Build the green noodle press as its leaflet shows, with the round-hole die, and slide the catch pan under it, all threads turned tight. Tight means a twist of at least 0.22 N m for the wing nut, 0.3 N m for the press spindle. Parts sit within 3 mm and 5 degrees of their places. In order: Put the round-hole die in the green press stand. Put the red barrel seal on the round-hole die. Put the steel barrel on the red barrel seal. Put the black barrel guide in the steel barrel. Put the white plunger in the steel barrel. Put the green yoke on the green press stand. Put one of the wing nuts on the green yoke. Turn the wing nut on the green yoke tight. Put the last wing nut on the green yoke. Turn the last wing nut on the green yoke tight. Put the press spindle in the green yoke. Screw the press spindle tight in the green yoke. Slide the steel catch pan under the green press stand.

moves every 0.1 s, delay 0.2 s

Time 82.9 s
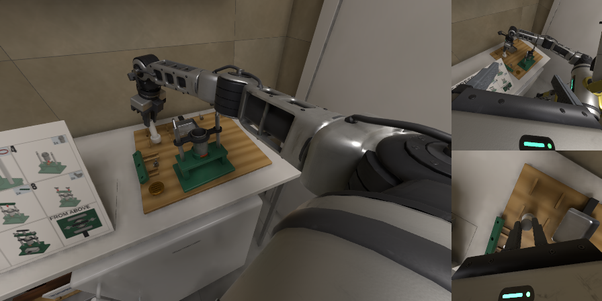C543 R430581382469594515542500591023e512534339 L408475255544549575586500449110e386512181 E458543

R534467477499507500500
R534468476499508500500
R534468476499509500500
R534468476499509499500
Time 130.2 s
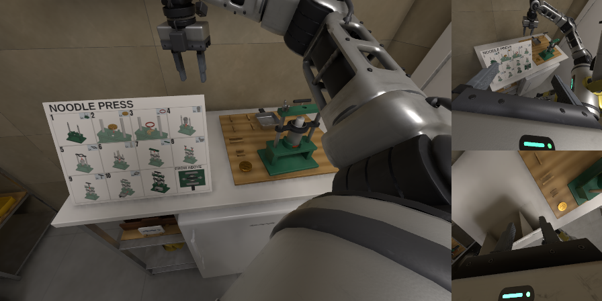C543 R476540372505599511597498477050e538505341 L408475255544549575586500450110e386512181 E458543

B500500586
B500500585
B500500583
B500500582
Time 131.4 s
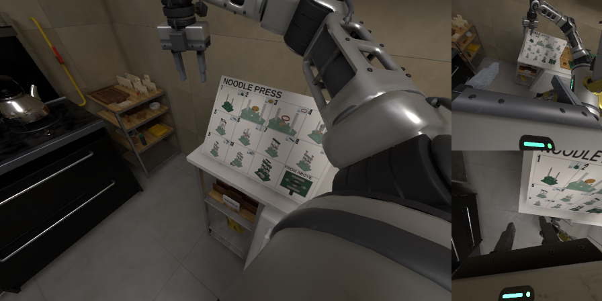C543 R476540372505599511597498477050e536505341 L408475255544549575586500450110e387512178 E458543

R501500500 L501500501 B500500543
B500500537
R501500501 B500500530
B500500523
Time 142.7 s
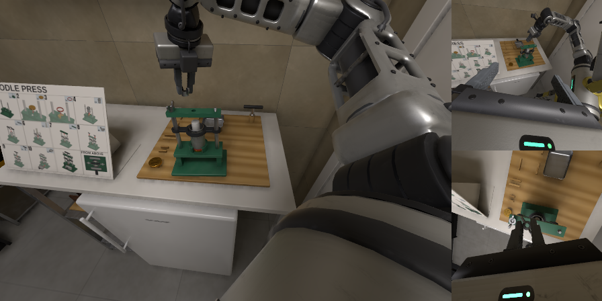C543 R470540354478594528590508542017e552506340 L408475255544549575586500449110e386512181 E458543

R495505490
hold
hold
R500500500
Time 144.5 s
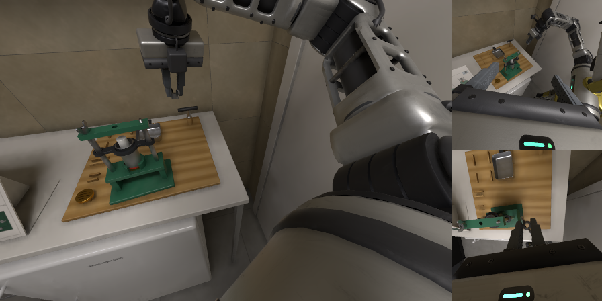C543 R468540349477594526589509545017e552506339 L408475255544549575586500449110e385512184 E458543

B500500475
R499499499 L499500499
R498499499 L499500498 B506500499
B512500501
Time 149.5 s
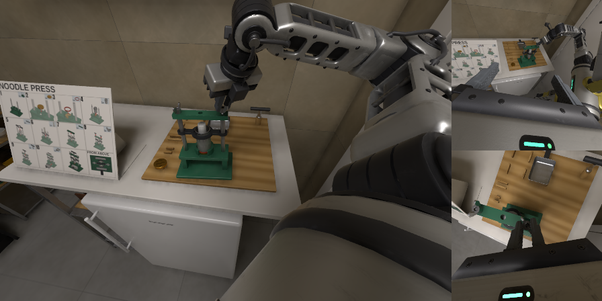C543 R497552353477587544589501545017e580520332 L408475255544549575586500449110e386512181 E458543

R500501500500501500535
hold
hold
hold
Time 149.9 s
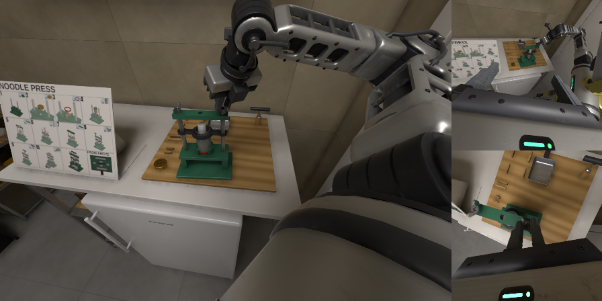C543 R497552353477587544590501544047e580520332 L408475255544549575586500449110e386512181 E458543

R500500500499500500500
R500500500493500497500
R500499499487500494500
R500499498485500492500
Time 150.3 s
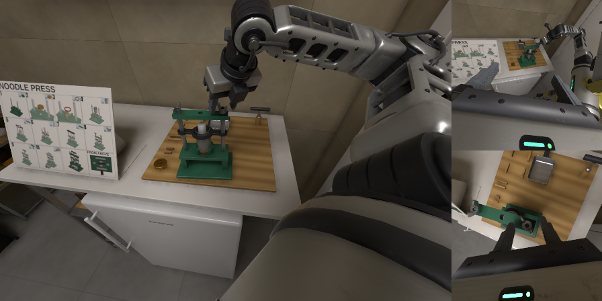C543 R497552353478589541590502544052e579519333 L408475255544549575586500449110e386512181 E458543

R500499498485500492500e484489507
R500498497485500492500
R500497497485500492500
R499498496484500492500
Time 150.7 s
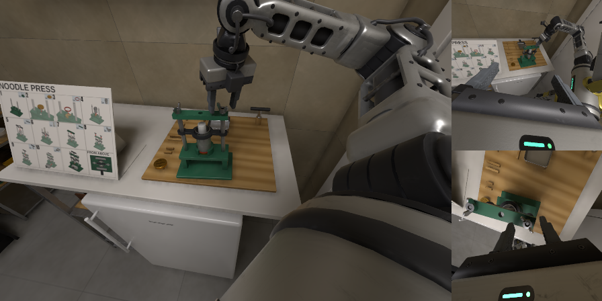C543 R497552352489597520590501544052e572516336 L408475255544549575586500449110e386512181 E458543

R499498494485500492500
R498499488491500495500
R495500482
R489500481500499500500
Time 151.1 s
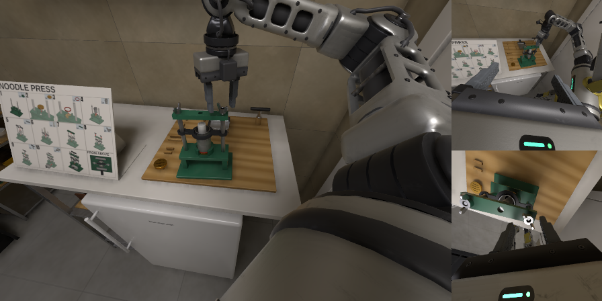C543 R496551349500600500590500543052e566513338 L408475255544549575586500449110e386512181 E458543

R484500484
R479500495
R476500507
R481500519500499501500e482494503
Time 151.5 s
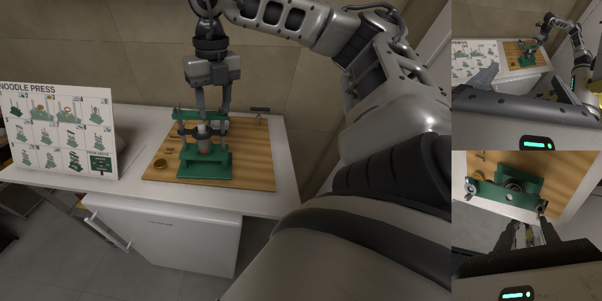C543 R490551343500600500590500544052e560512339 L408475255544549575586500449110e386512181 E458543

R489500526
R502500526500499500500
R513501519
R521501507501499500500
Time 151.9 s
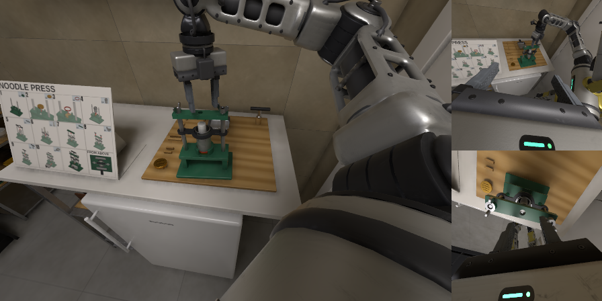C543 R486550353500600499589500545051e555510340 L408475255544549575586500449110e386512181 E458543

R524501495
R521501483
R513500475
R501500473499499500500
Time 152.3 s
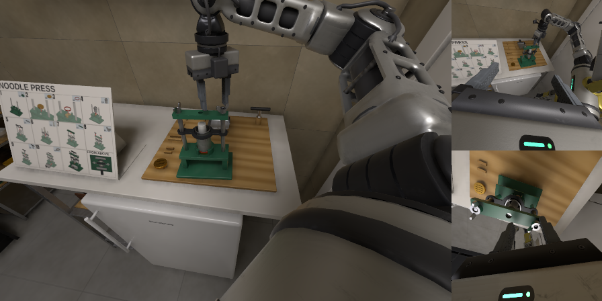C543 R494551351499600501589500546051e563513339 L408475255544549575586500449110e386512181 E458543

R490500478
R480500491500499499500
R476500503500499500500
R478500515
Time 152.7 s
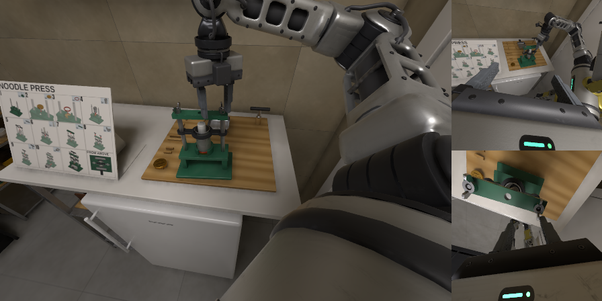C543 R491551343500600501588500547052e561512339 L408475255544549575586500449110e386512181 E458543

R485500524
R497500527500499500500e495498501
R509501522e505500499
R519500510500499500500e515503497
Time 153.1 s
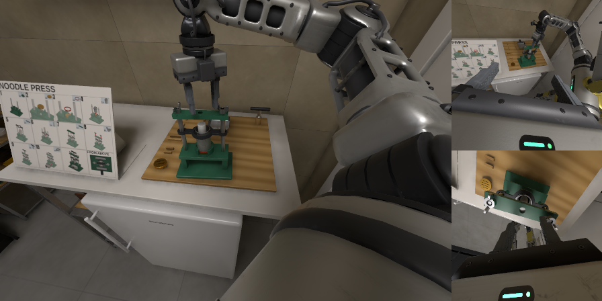C543 R485551351500600500588500548051e555511341 L408475255544549575586500450110e386512181 E458543

R524501499e522505495
R522500486501499500500
R517500477
R505500473500499500500
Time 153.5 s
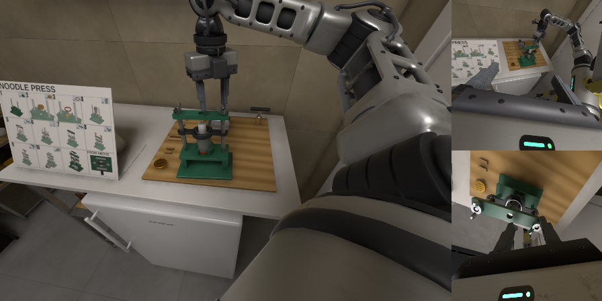C543 R494551351499600500587500549051e563512339 L408475255544549575586500449110e386512181 E458543

R493500476
R482500487
R476501499499499500500
R477500512
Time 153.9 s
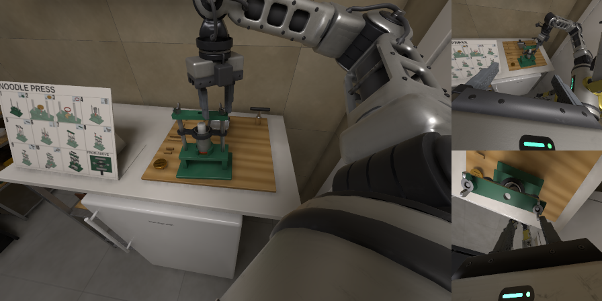C543 R492551343500600501587500550052e562512339 L408475255544549575586500449110e386512181 E458543

R483500522500499500500
R494500526500499500500
R505501524500499500500
R517501514
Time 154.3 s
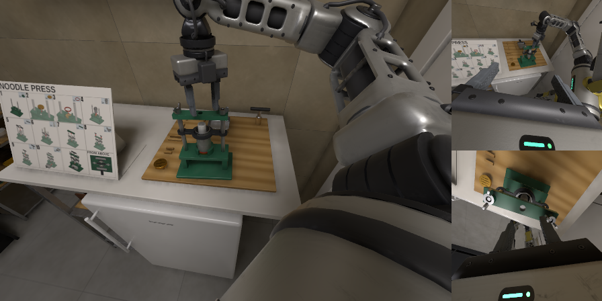C543 R485551350500600500586500551051e555511341 L408475255544549575586500449110e386512181 E458543

R524501503501499500500
R523500490
R519500479500499500500e521501493
R508500473
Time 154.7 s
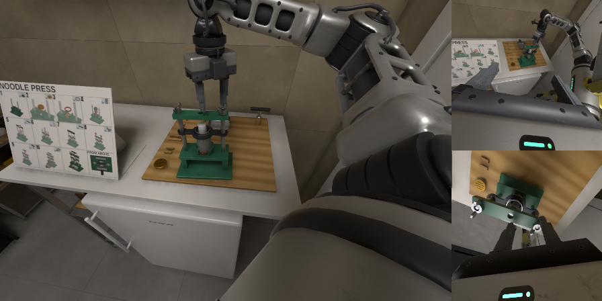C543 R493552352499600500585500552051e562513339 L408475255544549575586500449110e386512181 E458543

R497500474
R484500484500499500500
R477500495
R476500509
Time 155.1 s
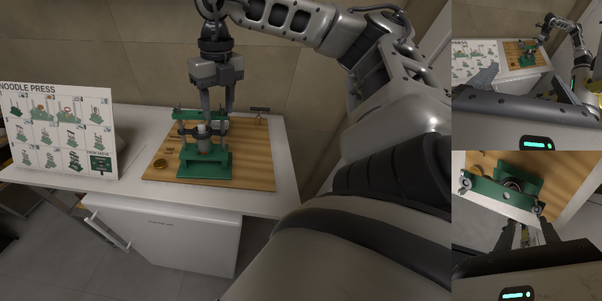C543 R493552343500600500585500553052e563512339 L408475255544549575586500449110e386512181 E458543

R480500520500499500500
R491501526500499500500
R502501525500499500500
R515500517
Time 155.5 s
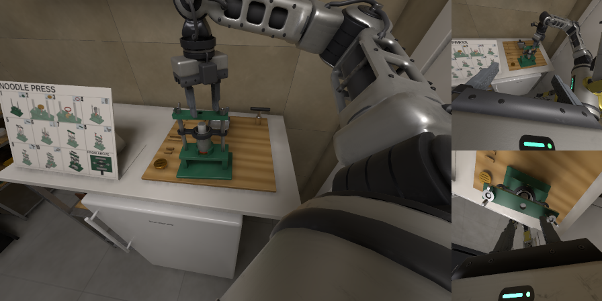C543 R485552349500600500584500554051e556511341 L408475255544549575586500449110e386512181 E458543

R522500506
R524500493501499500500
R521500484
R514500486
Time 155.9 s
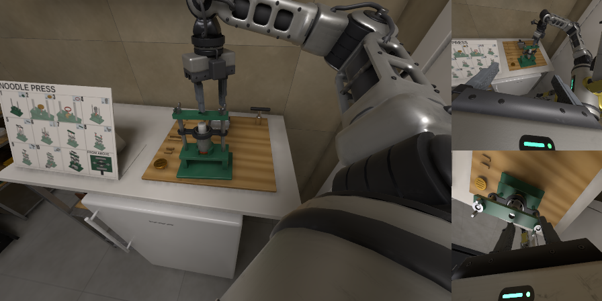C543 R493552352499600500584500555051e562513339 L408475255544549575586500449110e386512181 E458543

hold
R500500498499500500500
hold
R500501501
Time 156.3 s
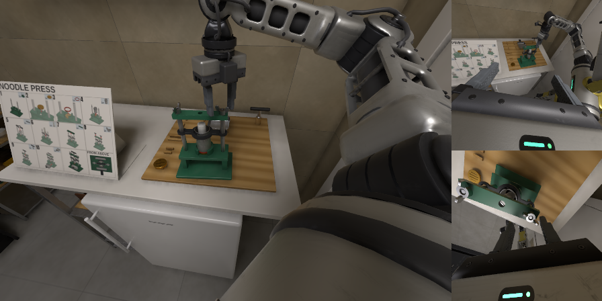C543 R496552348500600500584500555052e566514338 L408475255544549575586500449110e386512181 E458543

R503502507
R504503512
R503502509
hold
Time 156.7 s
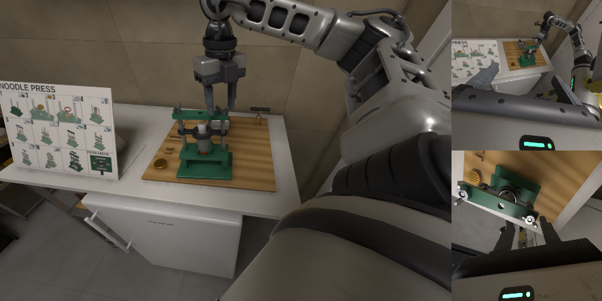C543 R497553351500600500584500555052e566515338 L408475255544549575586500449110e386512181 E458543

hold
R500500500
R500500501500500500469
hold
hold
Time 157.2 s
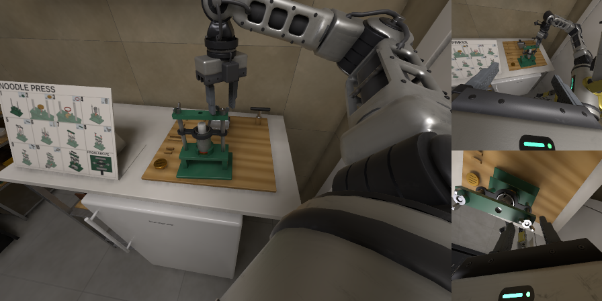C543 R497553352500600500584500555052e566515338 L408475255544549575586500449110e386512181 E458543

hold
R500500500500503500500
R500500500500519500500e501497499
R500500500500536500500
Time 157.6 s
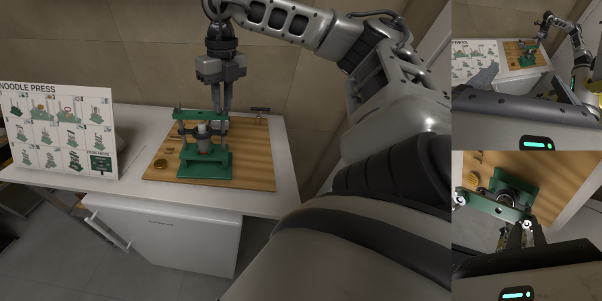C543 R497553352500600500584500555021e566515338 L408475255544549575586500449110e386512181 E458543

R500500500500542500500
R500500500500539500500
R500500500500532500500
R500500500500526500500
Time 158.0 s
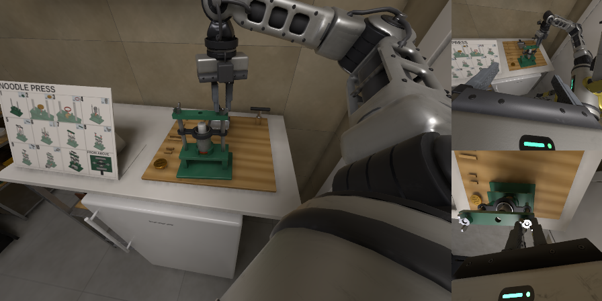C543 R497553352499600500600501509021e566514338 L408475255544549575586500449110e386512181 E458543

R500500500500521500500e500496499
R500500500500517500500
R500500500500514500500
R500500500500512500500
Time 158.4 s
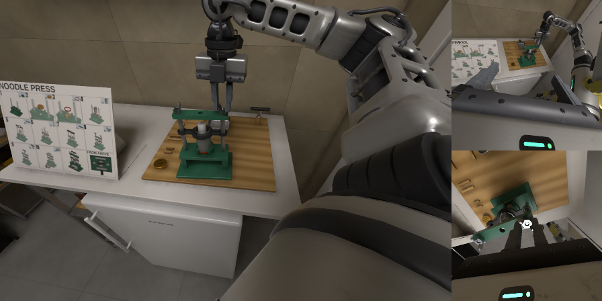C543 R497553352499600500596501473022e566513338 L408475255544549575586500449110e386512181 E458543

R500500500500508500500
hold
hold
R500500500500501500540
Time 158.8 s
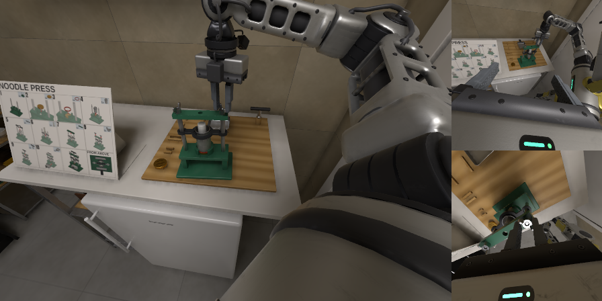C543 R497553352499600500592501461023e566513338 L408475255544549575586500449110e386512181 E458543

R500500500500501500540
R500500500500501500540
R500500500500501500540
R500500500500501500540
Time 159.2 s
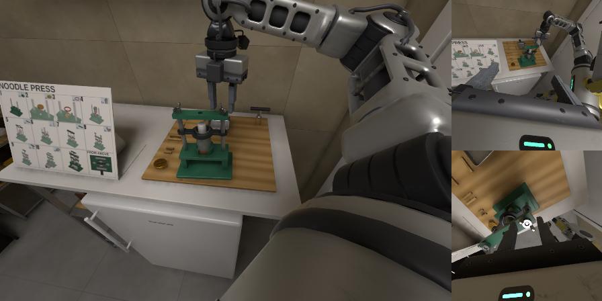C543 R497553352500600500592501461065e566513338 L408475255544549575586500449110e386512181 E458543

R500500500500500500516
hold
hold
R500498501
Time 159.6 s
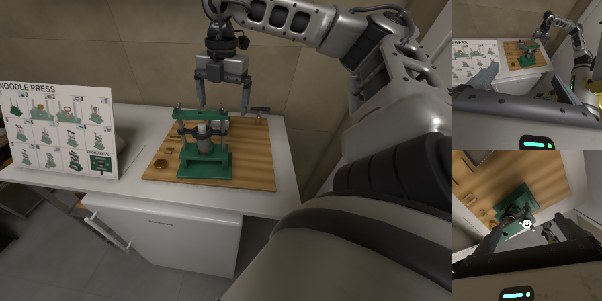C543 R497553352500600500592501460110e566513338 L408475255544549575586500449110e386512181 E458543

R504491506501499500500
R509486514502498500500
R518495527505497501500
R525509539508497501500
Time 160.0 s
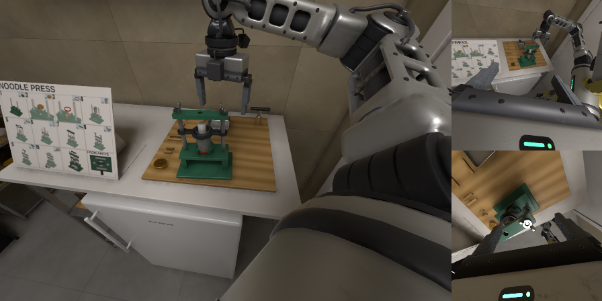C543 R498550354499600501592501461110e567512337 L408475255544549575586500449110e386512181 E458543

R527517545512496501500
R527519545515495501500
R526519544516494501500
R526519543515493501500
